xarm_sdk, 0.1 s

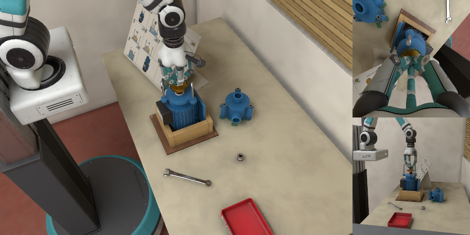R 449 -93 258, 0 0 -100, -90 44 0, 10, tips 0 -13 147, 12 -4 147, 7 10 147, -8 10 147, -13 -4 147. Base. Camera 230 -786 973, 17 60 -78, 93 -37 -8
arm.set_servo_cartesian([449.1, -93.1, 257.7, 179.9, 0.1, -116.4])
arm.set_gripper_position(51)
arm.move_thumb(0.0, -12.9, 147.1)
arm.move_index(11.9, -4.4, 147.0)
arm.move_middle(7.4, 10.0, 146.9)
arm.move_ring(-7.9, 10.4, 147.2)
arm.move_little(-12.7, -4.3, 147.3)
base.move(0.0, 0.0, 0.0)

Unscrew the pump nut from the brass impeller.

arm.set_servo_cartesian([448.9, -94.3, 262.0, 179.9, 0.1, -126.4])
arm.set_gripper_position(0)
arm.move_thumb(0.0, -9.9, 145.2)
arm.move_index(8.8, -3.4, 145.0)
arm.move_middle(5.1, 5.8, 144.6)
arm.move_ring(-3.9, 6.5, 144.2)
arm.move_little(-7.7, -1.3, 144.3)
